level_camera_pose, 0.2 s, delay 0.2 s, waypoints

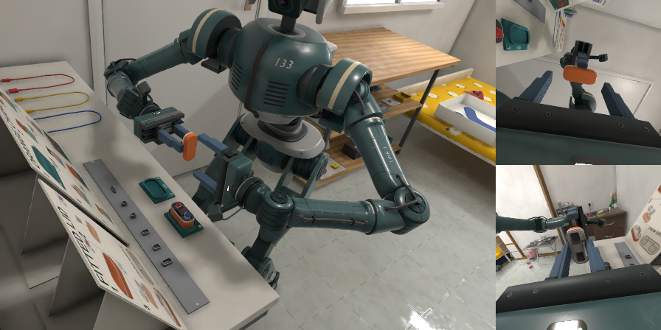R -56 487 720, 73 0 -69, -69 1 -73, 29. L -15 491 681, -74 1 68, 0 -100 1, 88. Base. Camera 1429, 10 58 81, 98 -17 0
R486622430573500431431501427029 L496623420426501568500400501088 B500500500

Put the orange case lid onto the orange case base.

R486622430573500432432501427000 L491622425427501568499400501088 B499500500
